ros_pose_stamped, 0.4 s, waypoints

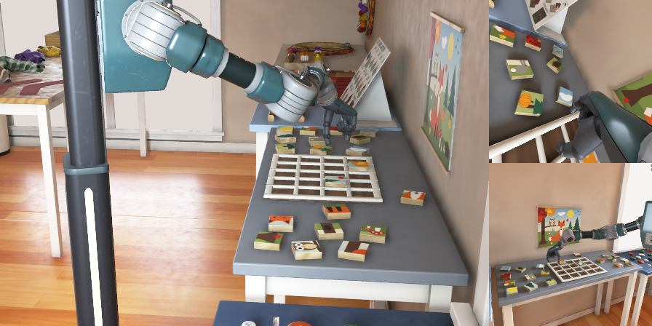R 629 162 68, 1 -6 -100, 94 34 -1, 41, tips 15 8 124, 15 85 126, 6 44 74, -10 40 66, -21 39 60. Base. Camera -128 -1526 589, 26 92 -31, 96 -27 0
pose: {position: {x: 0.6287, y: 0.1621, z: 0.0680}, orientation: {x: 0.576, y: 0.817, z: -0.021, w: 0.021}}
gripper: {position: 0.0410}
thumb: {thumb_x: 0.0149, thumb_y: 0.0084, thumb_z: 0.1243}
index: {index_x: 0.0151, index_y: 0.0853, index_z: 0.1255}
middle: {middle_x: 0.0061, middle_y: 0.0435, middle_z: 0.0742}
ring: {ring_x: -0.0102, ring_y: 0.0401, ring_z: 0.0658}
little: {little_x: -0.0211, little_y: 0.0389, little_z: 0.0595}
base: {forward: 0.0000, left: 0.0000, turn_left: 0.000}

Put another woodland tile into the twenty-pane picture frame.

pose: {position: {x: 0.6222, y: 0.2396, z: 0.0516}, orientation: {x: 0.373, y: 0.928, z: 0.000, w: 0.000}}
gripper: {position: 0.0409}
thumb: {thumb_x: 0.0148, thumb_y: 0.0086, thumb_z: 0.1243}
index: {index_x: 0.0151, index_y: 0.0855, index_z: 0.1256}
middle: {middle_x: 0.0061, middle_y: 0.0435, middle_z: 0.0743}
ring: {ring_x: -0.0103, ring_y: 0.0400, ring_z: 0.0657}
little: {little_x: -0.0206, little_y: 0.0387, little_z: 0.0598}
base: {forward: -0.0001, left: -0.0001, turn_left: 0.000}
